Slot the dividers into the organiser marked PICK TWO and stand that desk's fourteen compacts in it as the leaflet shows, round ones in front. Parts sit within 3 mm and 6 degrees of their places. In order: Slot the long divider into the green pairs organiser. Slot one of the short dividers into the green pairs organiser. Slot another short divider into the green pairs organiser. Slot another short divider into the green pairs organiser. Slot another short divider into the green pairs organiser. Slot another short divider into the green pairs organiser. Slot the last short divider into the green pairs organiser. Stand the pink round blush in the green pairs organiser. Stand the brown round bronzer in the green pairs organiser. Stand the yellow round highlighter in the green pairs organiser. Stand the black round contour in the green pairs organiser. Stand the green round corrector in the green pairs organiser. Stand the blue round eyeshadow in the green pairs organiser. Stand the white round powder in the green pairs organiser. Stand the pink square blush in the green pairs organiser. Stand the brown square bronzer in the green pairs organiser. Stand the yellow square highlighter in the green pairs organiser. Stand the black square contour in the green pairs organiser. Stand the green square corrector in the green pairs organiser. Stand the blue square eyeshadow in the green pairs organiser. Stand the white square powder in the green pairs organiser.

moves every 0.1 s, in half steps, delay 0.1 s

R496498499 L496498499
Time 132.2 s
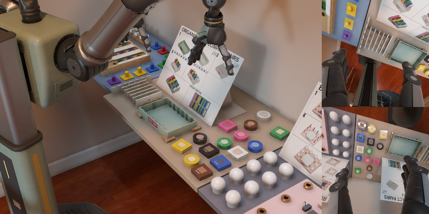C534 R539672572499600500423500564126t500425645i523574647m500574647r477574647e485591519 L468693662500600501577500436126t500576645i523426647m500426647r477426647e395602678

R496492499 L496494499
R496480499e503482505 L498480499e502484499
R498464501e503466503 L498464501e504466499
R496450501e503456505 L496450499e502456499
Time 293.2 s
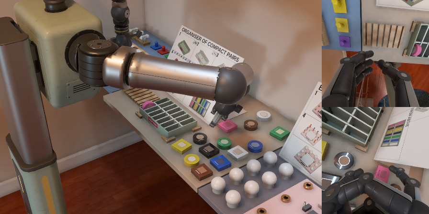C534 R550736589480585549545464582060t500463639i523458546m500541647r477457543e540642490 L455716663500600500554500416010t500515645i523487647m500487647r477487646e393617692

R557502514484466450500
R556500516484468450500
R556500516485468448500
R556502516485466448500e502482553
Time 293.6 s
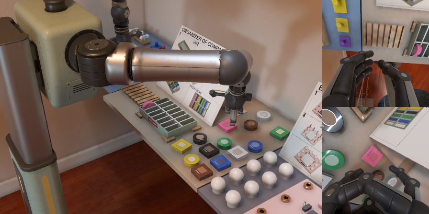C534 R564737592503593536508463593060t500463639i523458546m500541647r477457543e542636501 L455716664500600500554500416010t500515645i523487647m500487647r477487646e393617692

R556502516484466450500e500484552
R556502516487468449500e500492545
R554504512487470452500
R544502509489474460500e498508522
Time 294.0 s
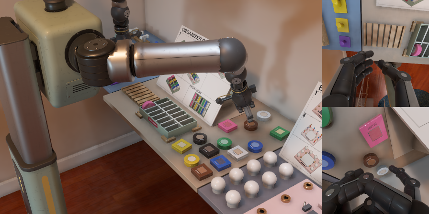C534 R578738596529591531472477593060t500463639i523458546m500541647r477457543e542632511 L455716664500600500554500416010t500515645i523487647m500487647r477487646e393617692

R529500506494482472500e499518509 Le506494499
R515502502496490483500e501516506
R507498500498496492500e501508506
hold
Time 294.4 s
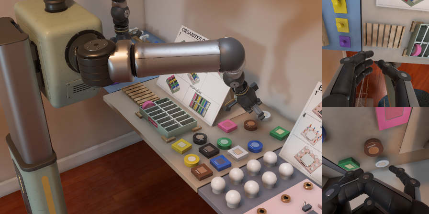C534 R585738598544584531455491589060t500463639i523458546m500541647r477457543e542634514 L455716664500600500554500416010t500515645i523487647m500487647r477487646e393616692

R500498500499500497500
hold
hold
hold
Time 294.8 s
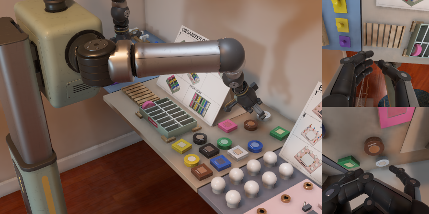C534 R586739598546583531454493589060t500463639i523458546m500541647r477457543e542634514 L455716664500600500554500416010t500515645i523487647m500487647r477487646e393617692

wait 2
R495506497502502501500
R489514495502506501500
R483524494500510500500
R478534493500512500500
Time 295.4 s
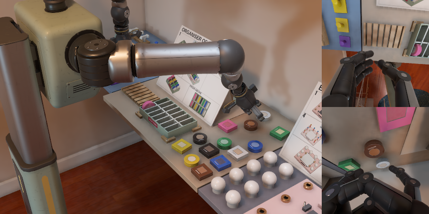C534 R585741598546584530457492590060t500463639i523458546m500541647r477457543e542635514 L455716664500600500554500416010t500515645i523487647m500487647r477487646e393617692

R478542493500512500500
R485542493500512500500
R492536495
R495528497
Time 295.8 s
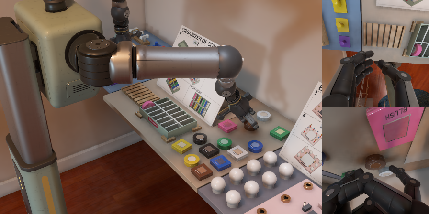C534 R581750597548584525465492593060t500463639i523458546m500541647r477457543e541641517 L455716664500600500554500416010t500515645i523487647m500487647r477487646e393617692

R498516499
R499512497
R499506497
hold
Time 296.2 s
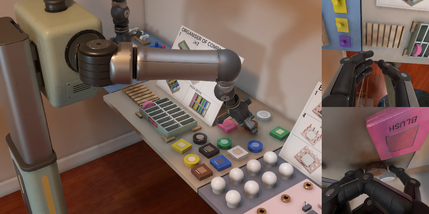C534 R581754596548584525465492593060t500463639i523458546m500541647r477457543e541645518 L455716664500600500554500416010t500515645i523487647m500487647r477487646e393617692

Rt500499500
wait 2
Rt500500501m500487500
Rt500508499
hold
Rm500493499
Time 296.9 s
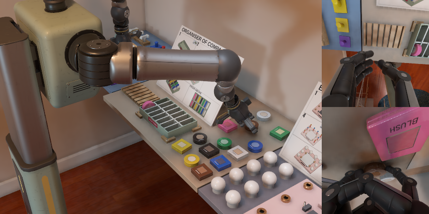C534 R581754597548584525465492593050t500465639i523458546m500533647r477457543e541645518 L455716664500600500554500416010t500515645i523487647m500487647r477487646e393617692

Rm500489498
Rm500485497
hold
Rm500485497
Rm500485497
Rm500485497
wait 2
R498478499502504504500e502484501
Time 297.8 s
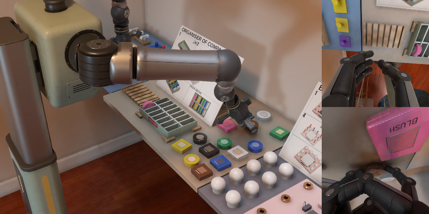C534 R581754597548584525465492593048t500465639i523458546m500531647r477457543e541645518 L455716664500600500554500416010t500515645i523487647m500487647r477487646e393617692

R495458497504506509500
R485444493506512518500
R470444488509518527500
R447446486514524537500
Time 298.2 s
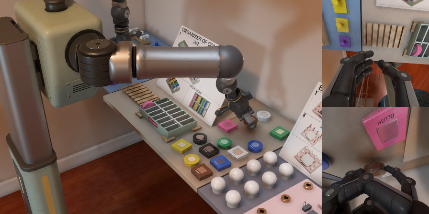C534 R578745596542587525473486595048t500465639i523458546m500531648r477457543e542640515 L455716664500600500554500416010t500515645i523487647m500487647r477487646e393616692

R427456481516528546500e503484450
R416460476518532551500e500492443
R410464474519534552500e497498437
R404470480519534552500e495502440
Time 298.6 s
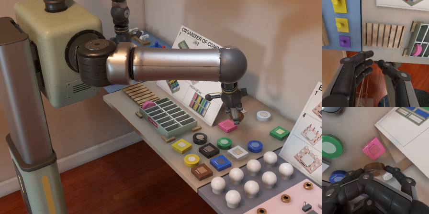C534 R563736592517594530501469595048t500465639i523458546m500531648r477457543e542637504 L455716664500600500554500416010t500515645i523487647m500487647r477487646e393617692

R400474487518532554500
R395480498520532555500
R389486508520532555500
R381496520519532552500
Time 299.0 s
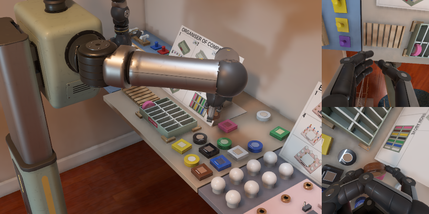C534 R540731590490590542538464585048t500465639i523458546m500531648r477457543e540639491 L455716664500600500554500416010t500515645i523487647m500487647r477487646e393617692

R375502530519532552500
R369506536519532552500e487552480
R375506538520532550500e483558485
R385512534520532550500e480564483
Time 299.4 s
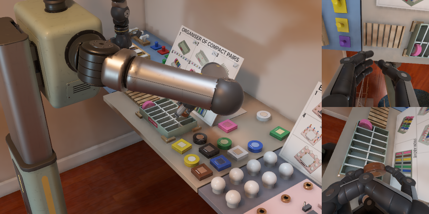C534 R513731597470576558569475568048t500465639i523458546m500531648r477457543e538649484 L455716664500600500554500416010t500515645i523487647m500487647r477487646e393617692

R400516527519532549500
R437516517516524536500
R471514505511514521500
R490508501507506511500
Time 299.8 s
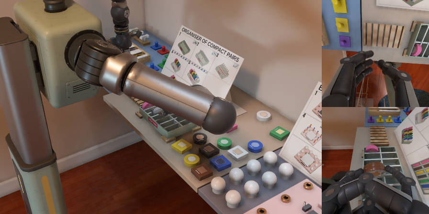C534 R496734603463558573586492550048t500465639i523458546m500531648r477457543e533662481 L455716664500600500554500416010t500515645i523487647m500487647r477487646e393617692

R497504501503504507500
hold
R498502499502500501500
R498500499502500501500
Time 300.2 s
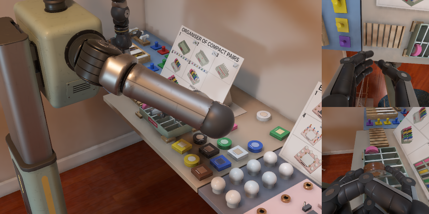C534 R495735603462555575588495548048t500465639i523458546m500531648r477457543e532664480 L455716664500600500554500416010t500515645i523487647m500487647r477487646e393617692

hold
R499500497
hold
hold
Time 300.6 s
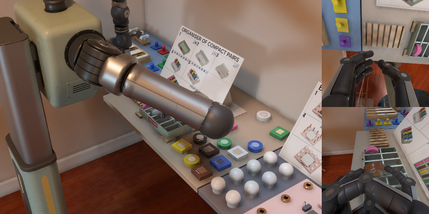C534 R495735603462554575588495548048t500465639i523458546m500531648r477457543e532665480 L455716664500600500554500416010t500515645i523487647m500487647r477487646e393617692

R498498499
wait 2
R491498511
R481498526
R472500541499502502500
R467500550
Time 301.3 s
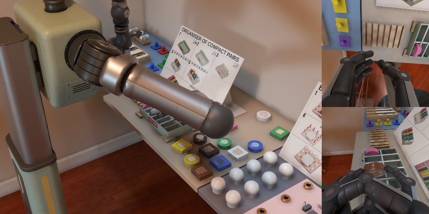C534 R493735606462554575588495548048t500465639i523458546m500531648r477457543e532666482 L455716663500600500554500416010t500515645i523487647m500487647r477487646e393617692

R469500546499500502500e506516551
R476498535e505508541
R485498524e504506528
R489500514e500508519
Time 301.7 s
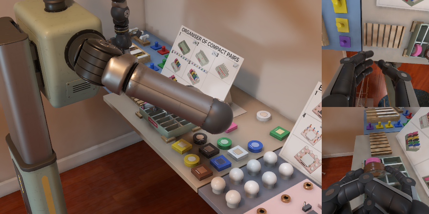C534 R487735616462555575588497547048t500465639i523458546m500531648r477457543e533670492 L455716664500600500554500416010t500515645i523487647m500487647r477487646e393616692

R493502507e500506512
R494502501e499504506
R498504499e498504503
R498508499e498506503
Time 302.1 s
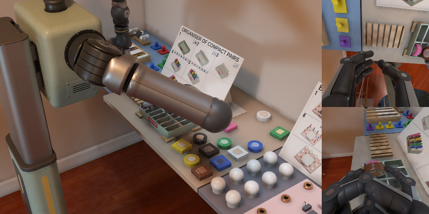C534 R486736618462555575588497547048t500465639i523458546m500531648r477457543e533671495 L455716664500600500554500416010t500515645i523487647m500487647r477487646e393616692

R498512499e500506504
R498512499e498506503
R500506500e498504503
Re501500503
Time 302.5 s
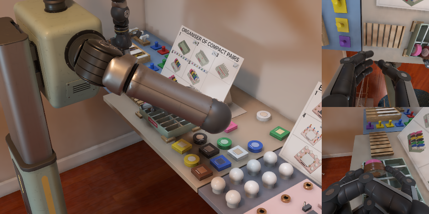C534 R485739618462555575588497547048t500465639i523458546m500531648r477457543e533672495 L455716664500600500554500416010t500515645i523487647m500487647r477487646e393617692

hold
R498498496
Rm500498500
R498502499t500504499
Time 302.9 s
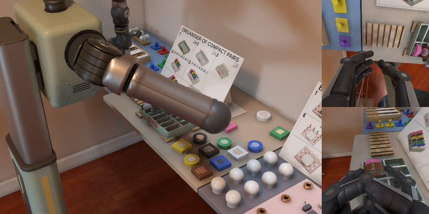C534 R485739618462555575588497547048t500465639i523458546m500531648r477457543e533672496 L455716664500600500554500416010t500515645i523487647m500487647r477487646e393617692

R498506499
R498508499t500502500m500495499
R498510499
R497512498
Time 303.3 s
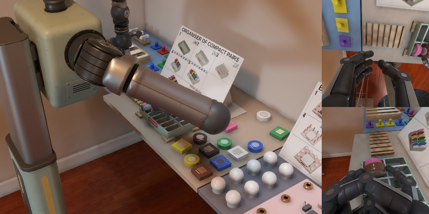C534 R485740618462555575588497547050t500465639i523458546m500533648r477457543e532673496 L455716664500600500554500416010t500515645i523487647m500487647r477487646e393617692

R497512498
R499508497
R499506497
R498504499
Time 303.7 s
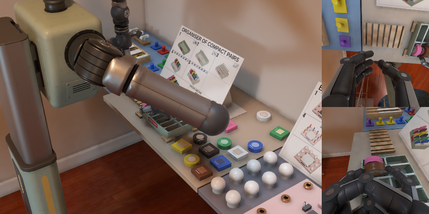C534 R485743618462555575588497547050t500465639i523458546m500533648r477457543e532674496 L455716664500600500554500416010t500515645i523487647m500487647r477487646e393617692

R498502499
hold
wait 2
Rt500499500i500500499m500503500r500500499
Ri500500499r500500499
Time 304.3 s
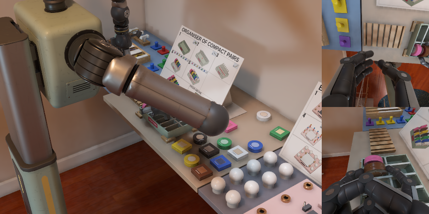C534 R485744618462555575588497547050t500465639i523458546m500533648r477457543e531675496 L455716664500600500554500416010t500515645i523487647m500487647r477487646e393617692

Ri500500499m500503500r500500499
Ri500501499m500503500r500501499
hold
Rm500501499
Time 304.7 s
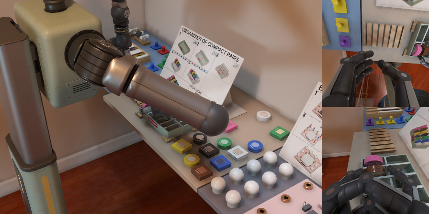C534 R485744618462555575588497547054t500464639i523457547m500536648r477456544e531675496 L455716664500600500554500416010t500515645i523487647m500487647r477487646e393617692

Rm500501499
hold
Rm500502500
Rm500502500
Rm500502500
Rm500502500
R498496499m500503500
R499480497503494495500
R500464496505488489500
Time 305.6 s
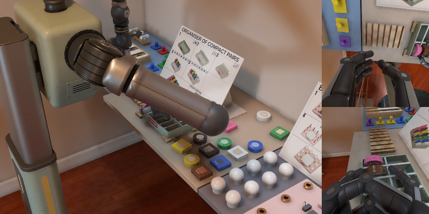C534 R485744618462555575588497547057t500464639i523457547m500540647r477456544e531675496 L455716664500600500554500416010t500515645i523487647m500487647r477487646e393617692

R504458490505484484500
R508462484507480478500e518460497
R511472474509474475500
R518482464509468470500
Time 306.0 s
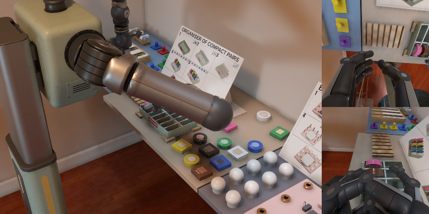C534 R486736617460556573581485557059t500464639i523457547m500541647r477456544e534668495 L455716664500600500554500416010t500515645i523487647m500487647r477487646e393617692

R521492454511464464500
R526500448513460461500
R528502444514456459500
R530502444512456458500
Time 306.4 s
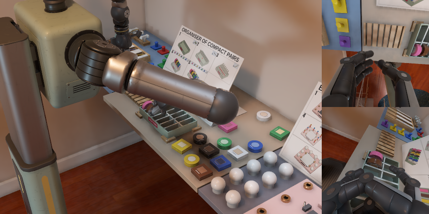C534 R491734607457561566556461573059t500464639i523457547m500541647r477456544e536660490 L455716664500600500554500416010t500515645i523487647m500487647r477487646e393617692

R528502444511460460500e504462479
R528502444512458458500e503460476
R526502443512458458500e500464477
R526502443511458460500
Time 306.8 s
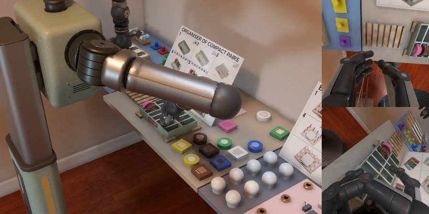C534 R497735595457568559516441579059t500464639i523457547m500541647r477456544e537652484 L455716664500600500554500416010t500515645i523487647m500487647r477487646e393617692

R526502443512458458500
R525502445514458459500
R526502443512456458500
R528502444512458458500
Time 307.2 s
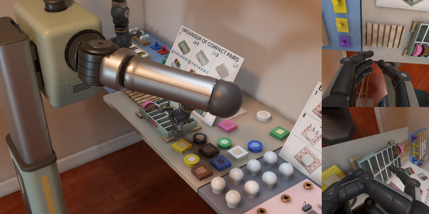C534 R503736583462575554472435571059t500464639i523457547m500541647r477456544e536646477 L455716664500600500554500416010t500515645i523487647m500487647r477487646e393616692

R526504443512458458500
R525502445512458458500
R525502445512458458500e480482460
R526504443514458459500e475484454
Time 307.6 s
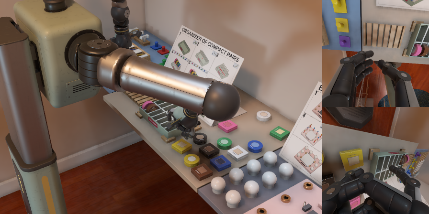C534 R510737571470581550433445550059t500464639i523457547m500541647r477456544e532642468 L455716664500600500554500416010t500515645i523487647m500487647r477487646e393616692

R525502445513458461500
R526502443512458458500
R526504443512458458500
R523504444511460460500
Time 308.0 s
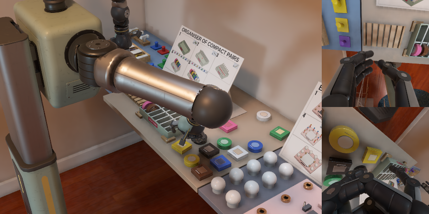C534 R516737559480584551408466520059t500464639i523457547m500541647r477456544e525640456 L455716663500600500554500416010t500515645i523487647m500487647r477487646e393617692

R519502455510468469500
R514502471508478476500
R508500484504486486500
R501500491501492494500
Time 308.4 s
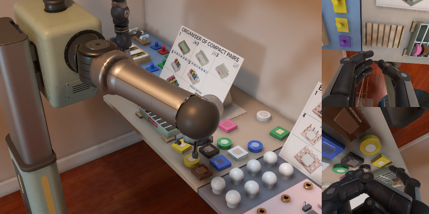C534 R521738549488584554401489495059t500464639i523457547m500541647r477456544e517639447 L455716663500600500554500416010t500515645i523487647m500487647r477487646e393617692

hold
R498500499501500498500
R498498499
hold
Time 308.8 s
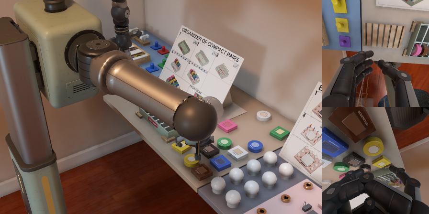C534 R522738548489583554401492491059t500464639i523457547m500541647r477456544e516639446 L455716664500600500554500416010t500515645i523487647m500487647r477487646e393617692

hold
hold
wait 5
R498506496
R498514492
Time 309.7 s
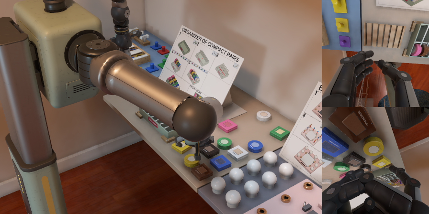C534 R521738548489583554401492491059t500464639i523457547m500541647r477456544e516639445 L455716663500600500554500416010t500515645i523487647m500487647r477487646e393617692

R498526485
R498534477
R497540479
R498542485
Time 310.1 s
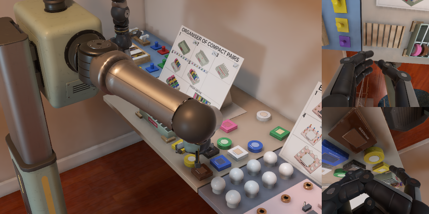C534 R521745545489583554401492491059t500464639i523457547m500541647r477456544e516641445 L455716663500600500554500416010t500515645i523487647m500487647r477487646e393617692

R496536491
R498526496
R498516499
R498512499
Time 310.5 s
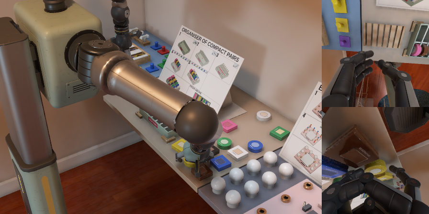C534 R521752543489583554401492491059t500464639i523457547m500541647r477456544e517643447 L455716663500600500554500416010t500515645i523487647m500487647r477487646e393617692

hold
R498502499
hold
Rt500499500
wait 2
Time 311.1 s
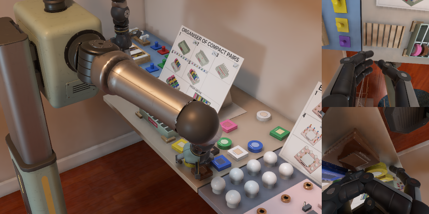C534 R521754543489583554401492491059t500464639i523457547m500541647r477456544e518643448 L455716663500600500554500416010t500515645i523487647m500487647r477487646e393617692

Rt500497501m500487500
Rt500506499
hold
Rm500492499
Rm500488498
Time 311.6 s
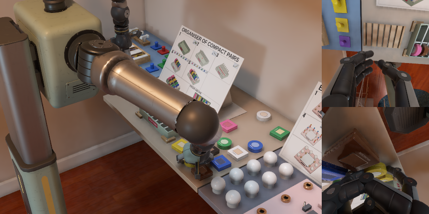C534 R521754543489583554401492491050t500465639i523457547m500533647r477456544e518643448 L455716663500600500554500416010t500515645i523487647m500487647r477487646e393617692

Rm500485497
hold
Rm500485497
Rm500485497
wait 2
R500482500497506505500
R498462503496512510500
R494450513496514514500
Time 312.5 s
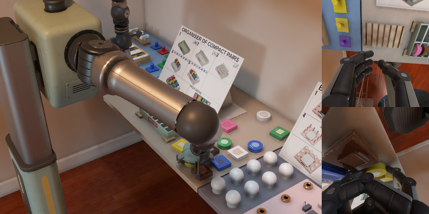C534 R521752543488584553401490493049t500465639i523457547m500531647r477456544e517643447 L455716663500600500554500416010t500515645i523487647m500487647r477487646e393617692

R488452523494516517500
R479460548493522522500
R470472571493526526500
R462476587489532533500
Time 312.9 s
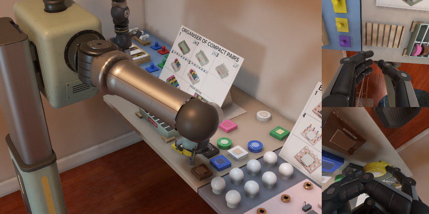C534 R519743549485584552403478507049t500464639i523457547m500531647r477456544e519641448 L455716663500600500554500416010t500515645i523487647m500487647r477487646e393617692

R458480594487538539500
R462482587488542542500
R468484570488544542500e538508568
R474486557488544542500e527508555
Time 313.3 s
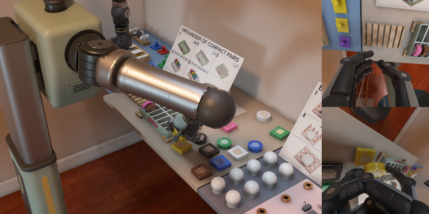C534 R510739568475583550418454535049t500464639i523457547m500531647r477456544e530644464 L455716664500600500554500416010t500515645i523487647m500487647r477487646e393616692

R478488547488542542500e519512545
R480490544487544544500e514516537
R482492541488544542500e511512528
R482492536488542542500e507516523
